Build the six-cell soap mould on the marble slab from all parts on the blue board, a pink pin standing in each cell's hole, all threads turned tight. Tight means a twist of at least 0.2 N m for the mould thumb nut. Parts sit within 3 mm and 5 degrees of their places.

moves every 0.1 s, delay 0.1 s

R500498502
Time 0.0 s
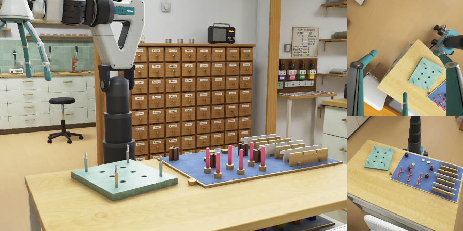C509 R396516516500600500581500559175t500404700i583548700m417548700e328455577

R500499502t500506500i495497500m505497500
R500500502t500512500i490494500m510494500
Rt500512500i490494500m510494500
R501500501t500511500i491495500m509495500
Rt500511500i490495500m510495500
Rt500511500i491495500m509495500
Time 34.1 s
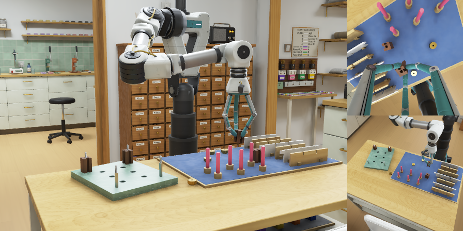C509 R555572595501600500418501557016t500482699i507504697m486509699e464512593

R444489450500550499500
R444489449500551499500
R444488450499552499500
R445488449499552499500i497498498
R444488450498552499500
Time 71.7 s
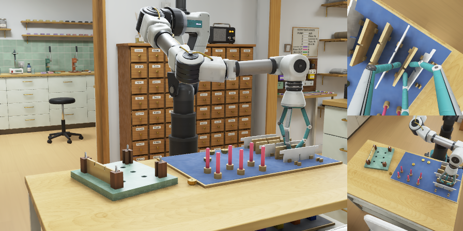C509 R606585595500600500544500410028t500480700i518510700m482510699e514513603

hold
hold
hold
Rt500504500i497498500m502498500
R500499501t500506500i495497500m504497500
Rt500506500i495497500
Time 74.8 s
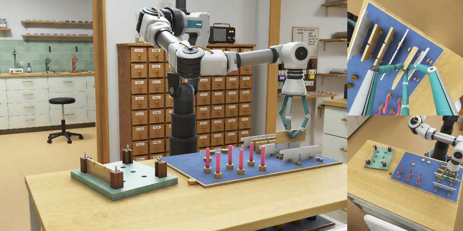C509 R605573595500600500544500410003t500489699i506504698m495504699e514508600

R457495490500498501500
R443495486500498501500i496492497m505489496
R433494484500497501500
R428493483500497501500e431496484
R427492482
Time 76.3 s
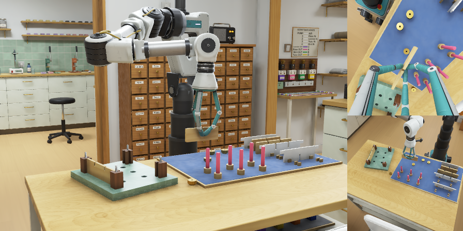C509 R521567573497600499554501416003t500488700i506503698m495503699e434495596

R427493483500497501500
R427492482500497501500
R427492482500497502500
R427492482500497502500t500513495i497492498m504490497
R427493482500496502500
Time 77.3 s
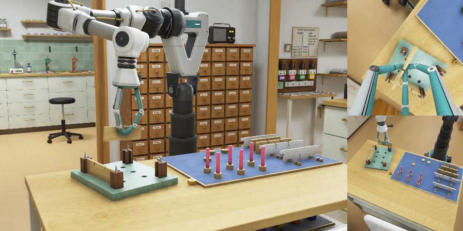C509 R457563557493600498561502421003t500488699i506503698m495503699e398464620

R480517497
R492516499
R499511501
R501506502
hold
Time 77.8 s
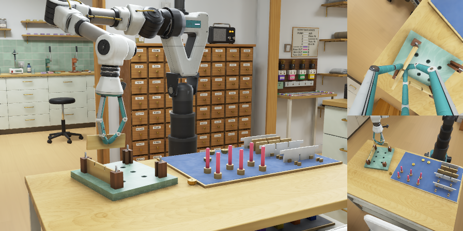C509 R447569554493600498561503421003t500488699i506503698m495503699e397462622

hold
R501498501
hold
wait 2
R500500501501500499500
R501501501502500499500
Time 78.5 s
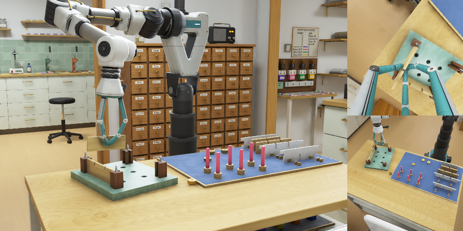C509 R447570554493600498561503421003t500488699i506503698m495503699e397463622

R501503500502501499500
R501503500502501500500
R500503500
R500503501
R500502502
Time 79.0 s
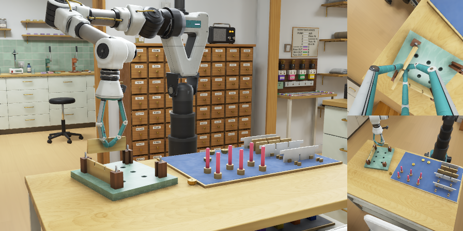C509 R447572554494600501560504420003t500488699i506503698m495503699e398464620

R501501502500499500500
R501501502500498500500
R501501502499497500500
R500501502
R500502502500500500500
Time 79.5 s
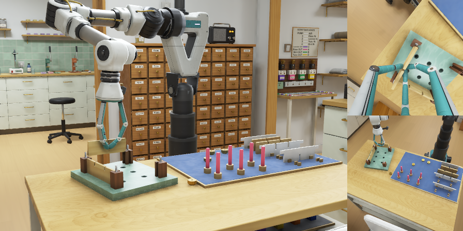C509 R448573554494600501562504422003t500488699i506503698m495503699e398465620

R501502502501501499500
R501502501502501498500
R500500501502501498500
R500499502502501498500
R500499502
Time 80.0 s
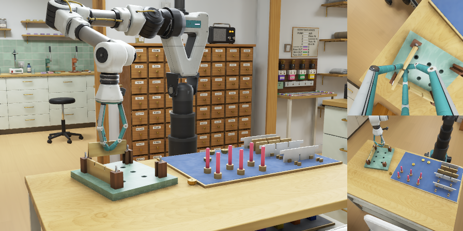C509 R448574554496600502562504422003t500488699i506503698m495503699e398465620

R499500502501502498500
R499500501501501498500
R498501500501500498500
R499501499501499499500
hold
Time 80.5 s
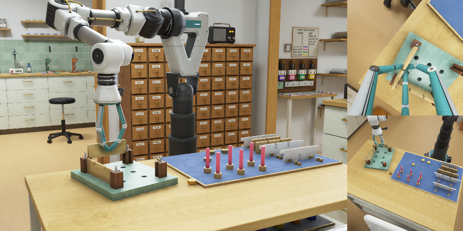C509 R447575554498600504561504421003t500488699i506503698m495503699e398465620

hold
hold
R501502502
R501506502
R501509502
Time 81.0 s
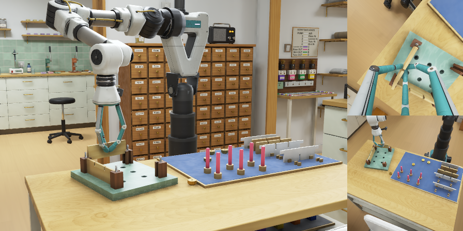C509 R447576554499600505561505421003t500488699i506503698m495503699e399466619

R501509502
R501506502
hold
R500500501
R498499500
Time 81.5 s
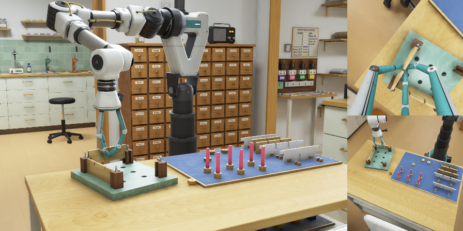C509 R448579554499600505561505421003t500488699i506503698m495503699e399467619

hold
hold
R501500502
R501502502
R501506502
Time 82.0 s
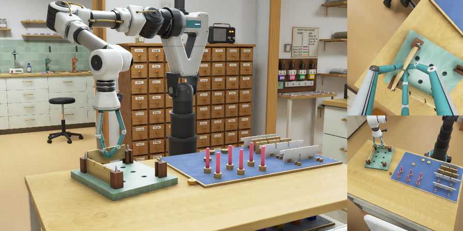C509 R447580554499600505561505421003t500488699i506503698m495503699e399467619

R501509502
R501510502
R501509501
R500505501
R500503501
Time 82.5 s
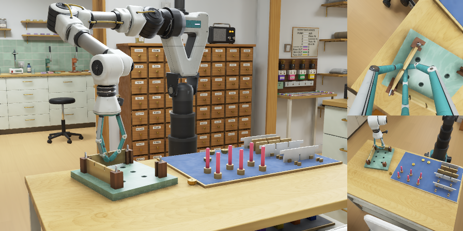C509 R447584554499600505561505421003t500488699i506503698m495503699e400469618

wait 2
R501499502t500511496i498494498m503493498
R501498502t500504499i499498499m501498499
Rt500499500i501500500m499500500
Rt500499500i501500500m499500500
R500498501t500498500i502501500m498500500
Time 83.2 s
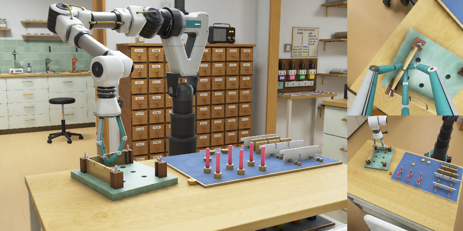C509 R447584554499600505561505421005t500487699i506504698m495504699e400469618

R500497501t500498500i503501500m497501500
R500491501t500495500i507503500m492504500
R501483502t500493500i509505501m489506501
R503470503t500496500
R508461505i504503501
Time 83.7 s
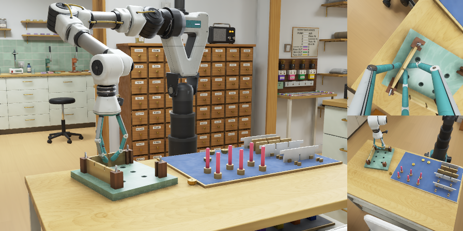C509 R447582554499600505561505421020t500481700i513507699m487508699e400468618

R523460511
R540465518501498500500
R548476522501490500500
R549485521500480500500
R547493521500466499500i501500500
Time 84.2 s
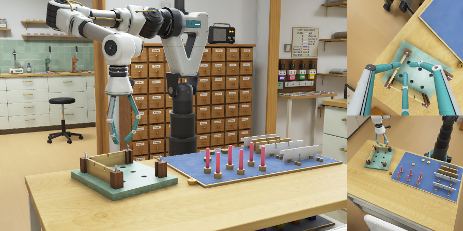C509 R459568559499600505564505423028t500480700i517510699m483511700e399466619

R547496522500456499500
R554498525499452499500
R562499528499453499500e523527478
R569500531499455499500e530530474
R572500532500457500500
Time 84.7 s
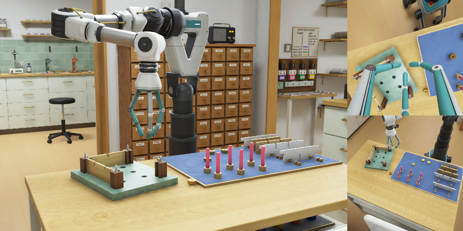C509 R481566569497600503597504474028t500480700i518510700m483511700e405475612

R572501532500458500500
R572501533500459499500
R571501532500459499500
R571501533500459499500
R571501533500459499500
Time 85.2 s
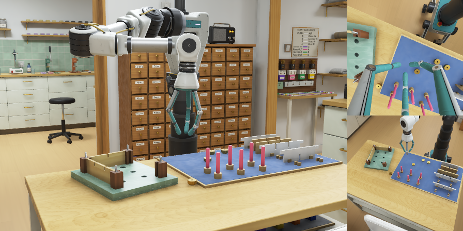C509 R513567582497600501593503538028t500480700i518510700m483511700e425491599

R572500532500459499500
R572501532500459499500
R572501532500459499500e567515487
R571501533500459499500
R570500532500458499500
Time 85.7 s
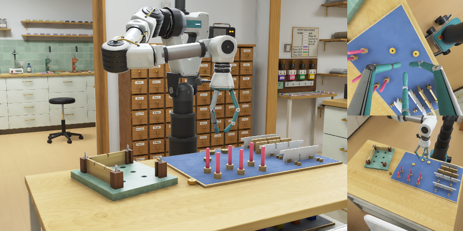C509 R544568596498600499552502585028t500480700i518510700m483511700e455503591

R566501530500455499500
R561501527501452498500
R553502524501449498500
R546502521501450499500
R546504521500464499500
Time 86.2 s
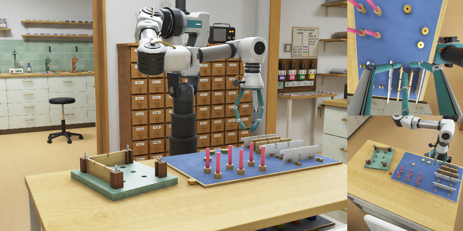C509 R573569608499600500485500599028t500480700i518510700m483511700e484504590

R549506522
R546511521
R538515518
R522518511
R510517506
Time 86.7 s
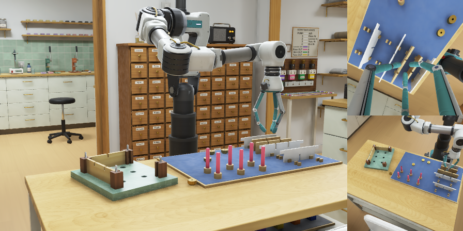C509 R593573616500600500455500589028t500480700i518510700m483511700e504505595

R502512502
hold
hold
hold
hold
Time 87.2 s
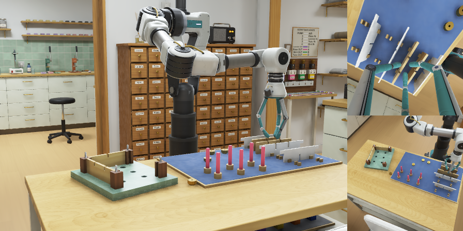C509 R595578617500600500455500589028t500480700i518510700m483511700e506508596

R500504500
R500508500
R500515500
R500519501
R500519501
R500514501500500500500
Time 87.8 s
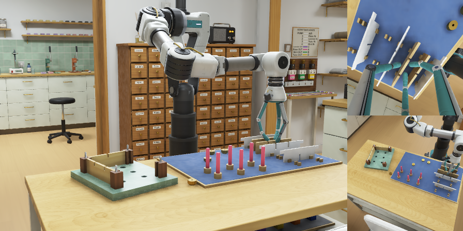C509 R595583617500600500455500590028t500480700i518510700m483511700e505509597

R500508501
R500504501
hold
R500500501
hold
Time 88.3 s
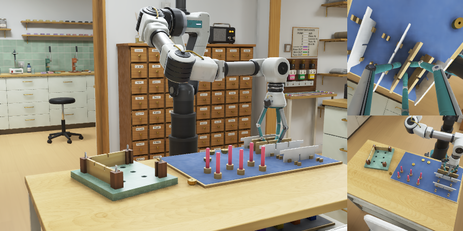C509 R595587617500600500455500590028t500480700i518510700m483511700e505511598

hold
R500499502
Rt500503500i497499500m503498500
Rt500505500i495498500m505497500
Rt500505500
Rt500505500i496497500m505497500
Rt500505500i496497500m505497500
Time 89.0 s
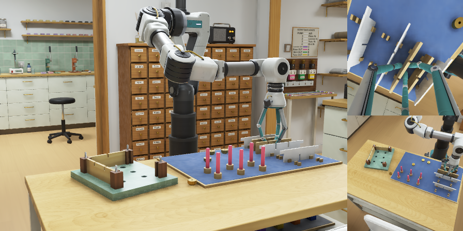C509 R595587617500600500455500590018t500485700i513508700m487508700e505511598

Rt500505500i496497500m505497500
Rt500505500i495498500m505497500
Rt500500499i495497500m500499500
Rt500500499i495497499
Ri495496499
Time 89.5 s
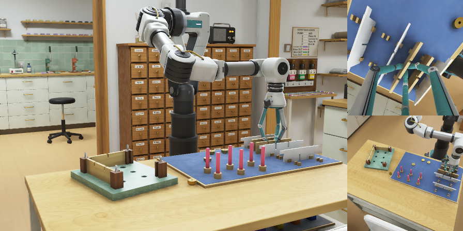C509 R595587617500600500455500590008t500488700i507505700m492506700e505511598

Rt500502500i498498499m503498499
Rt500507498i493495497m509495497
Rt500511496i489492494m514492494
Rt500512496i488492494
R500498501i488491494m510492495
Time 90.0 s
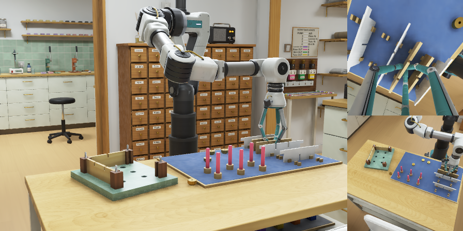C509 R595587617500600500455500590003t500489699i504504699m495504699e505511598

R500493501
R500487501i489492495
R500476501
R500468501
R501467501
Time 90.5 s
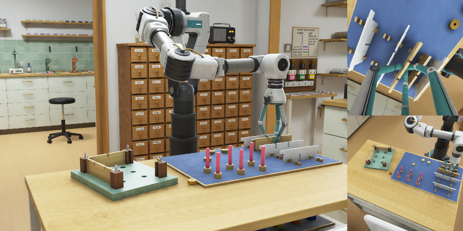C509 R595582617500600500455500590003t500489699i504504699m495504699e505510597

R500473501
R500484501
R500490501i489491495m509492496
hold
R501498502
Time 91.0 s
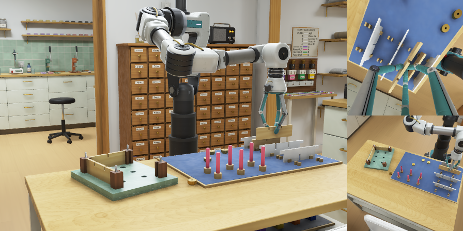C509 R595573617500600500455500590003t500489699i504504699m495504699e506506596

hold
hold
hold
R494498498500502500500i490490495
R487498494500504500500
R474496486500508500500
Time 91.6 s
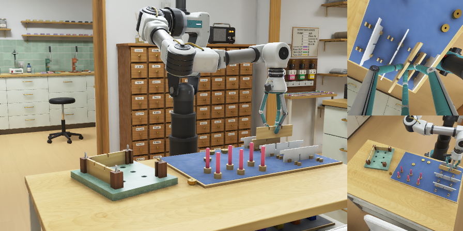C509 R595573617500600500456500590003t500489699i504504699m495504699e505506595

R462495480499512501500
R449493472499517501500
R440492468499519501500
R435492464500521501500
R434492464500521501500
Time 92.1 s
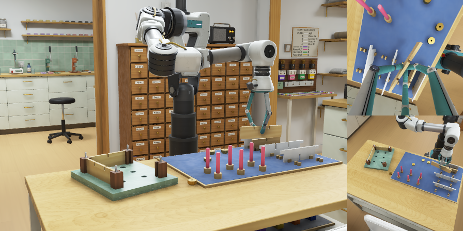C509 R577571607500600499474501597003t500488699i504503699m495504699e487505591

R435492464500522501500e433486496
R435492465499521502500e434483499
R434492465499521502500
R435491464500521502500
R435491464500522501500i491490495m508492496
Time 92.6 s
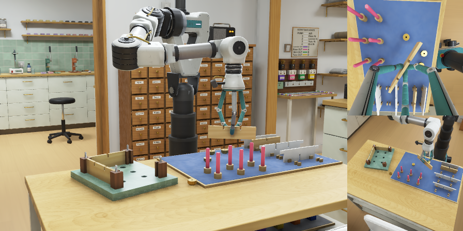C509 R548568590498600499506501600003t500488699i504503699m495504699e458500589

R435491464500522501500
R434492464500521502500
R435491464500521502500
R434492464500522502500
R434492464500524502500
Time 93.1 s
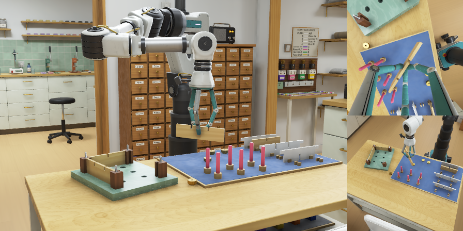C509 R519565574497600500538501592003t500488699i504503699m495503699e432490595

R435492464500530502500
R436493464499535502500
R438496466499527501500
R442500468499515501500m507492496
R454506475
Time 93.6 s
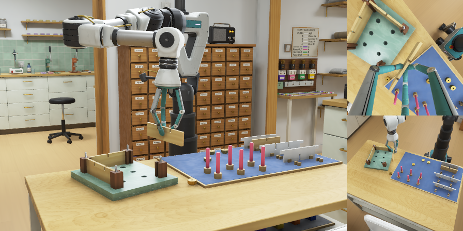C509 R490563558495600502574502567003t500488699i504503699m495503699e415481604

R468512483
R483516491t501512496m507492497
R493516497
R499511501
R501505502
